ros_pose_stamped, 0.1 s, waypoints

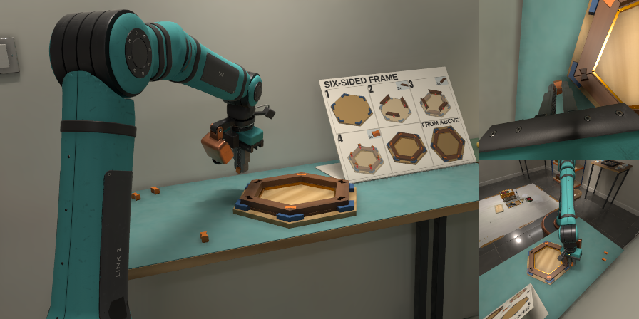R 759 -301 74, 32 3 -95, -73 -64 -26, 13. Camera -580 -197 455, 96 -7 -26, -9 -99 -6
pose: {position: {x: 0.7590, y: -0.3012, z: 0.0737}, orientation: {x: -0.893, y: 0.419, z: -0.140, w: 0.082}}
gripper: {position: 0.0129}

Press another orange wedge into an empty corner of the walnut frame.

pose: {position: {x: 0.7371, y: -0.3297, z: 0.0696}, orientation: {x: -0.889, y: 0.429, z: -0.141, w: 0.078}}
gripper: {position: 0.0000}
